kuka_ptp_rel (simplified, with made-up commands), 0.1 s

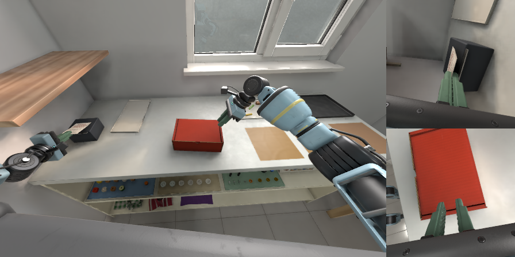R joints 90 19 -58 63 85 -84 -56, 618 -84 136, 0 48 -87, 100 4 2, 20. L joints 24 91 -42 99 -46 -27 51, 507 612 106, 93 19 -30, -30 -6 -95, 0. Torso joints 453. Base. Head 5 46. Camera 165 7 549, 69 6 -72, 9 -100 0

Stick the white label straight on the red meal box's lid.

R: PTP_REL {A1 -0.02, A2 0.04, A3 0.01, A4 0.08, A5 0.00, A6 0.00, A7 0.03}
L: PTP_REL {A1 -0.07, A2 2.90, A3 -1.10, A4 2.06, A5 -0.85, A6 -0.98, A7 2.73}
L: GRIP(0.3)
